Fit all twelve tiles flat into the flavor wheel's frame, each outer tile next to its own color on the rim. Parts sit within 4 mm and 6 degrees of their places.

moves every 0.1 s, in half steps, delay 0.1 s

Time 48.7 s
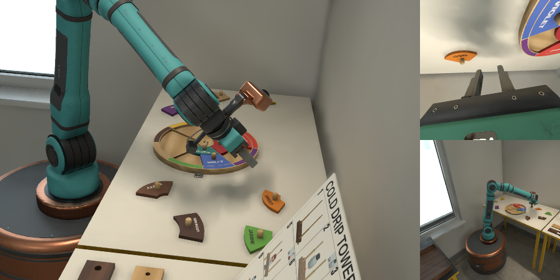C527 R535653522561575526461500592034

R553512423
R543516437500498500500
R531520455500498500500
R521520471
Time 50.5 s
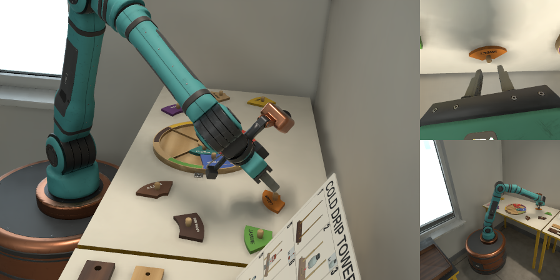C527 R546659506561574527459500591034

R523536513
R521536512
R518530509
R514522508
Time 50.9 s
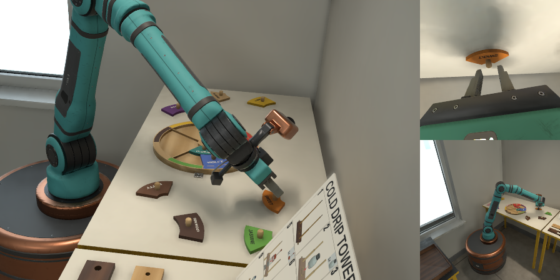C527 R549664508561574528459500591034

R510514507
hold
hold
hold
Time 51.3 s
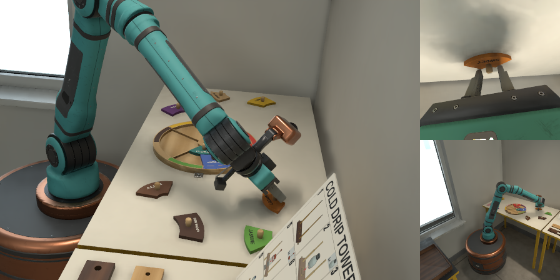C527 R551668509561574527459500591034

R499498502498500499466
hold
hold
hold
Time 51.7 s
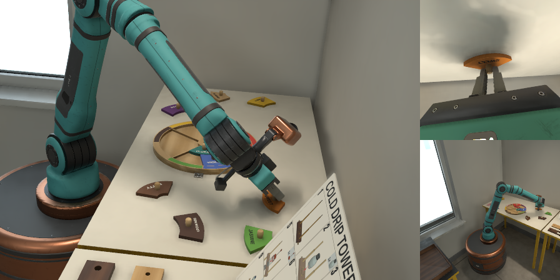C527 R551668509561574527459500591013

hold
hold
R499486502
R499470504500500500500
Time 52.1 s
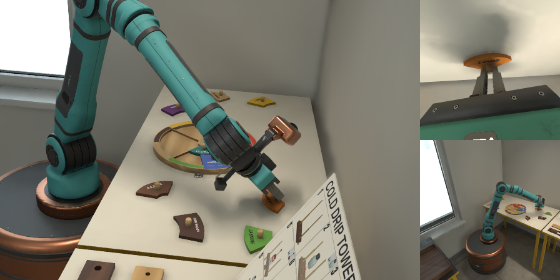C527 R551668509561574527459500591012

R495448511500504500500
R488432520500510500500
R478428540500522500500
R468434555500534500500
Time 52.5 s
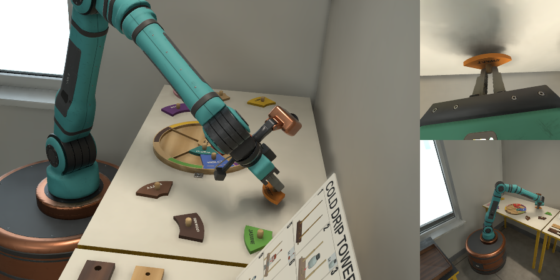C527 R551661510562575525462500592012

R460450570500544500500
R455468577498550499500
R455484579498552499500
R454492581498552499500
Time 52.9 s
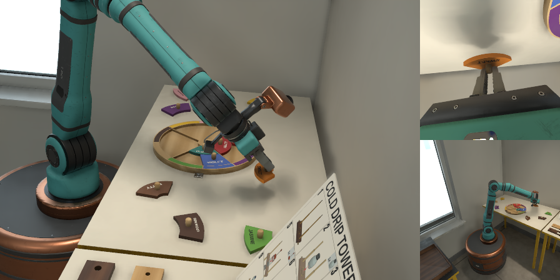C527 R545653520566575510484500599012

R452496580500550500500
R452496580500550500500
R451498580500550500500
R452498580500550500500
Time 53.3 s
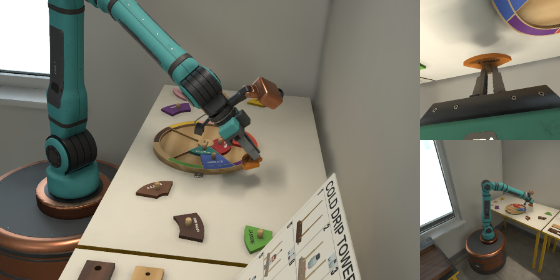C527 R538653533566575492512500599012

R454498574500548500500
R458496569500546500500
R461496564501542498500
R464496561501540498500
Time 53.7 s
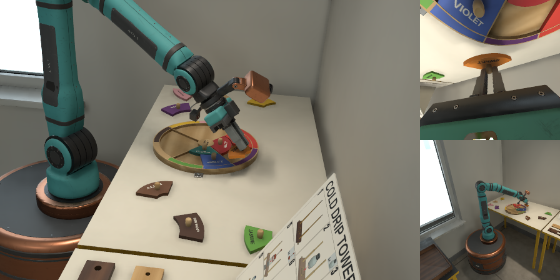C527 R531653544561575475538500593012

R464496561501538498500
R464498561500538500500
R461496564500542500500
R456498567500546500500
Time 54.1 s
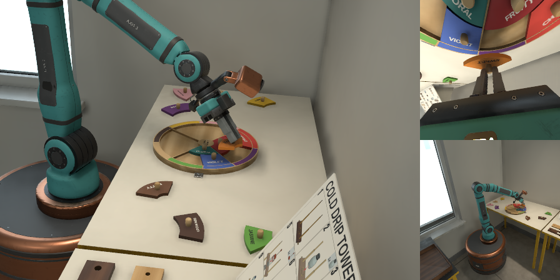C527 R525653554555575463556500583012

R455496570498548499500
R452496574498550499500
R452496576498552499500
R451496578501552498500
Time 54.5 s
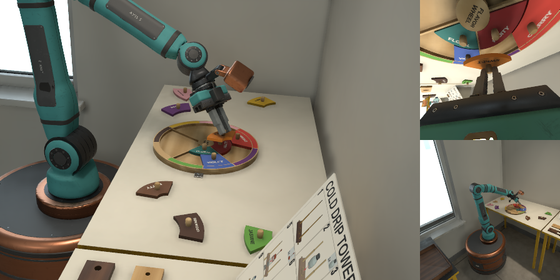C527 R518653566544575450575500566012

R451500578500552500500
R452504576500550500500
R455512570500546500500
R460518561502540501500
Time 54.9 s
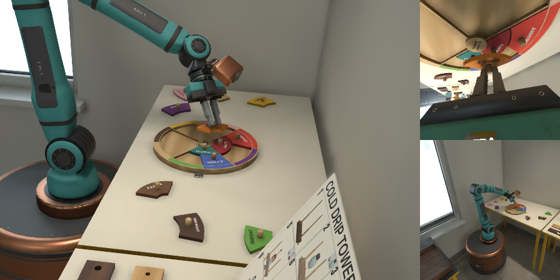C527 R511654578529574440590500543012

R467530549502532501500
R475540537502524501500
R485542523501516502500
R492534512
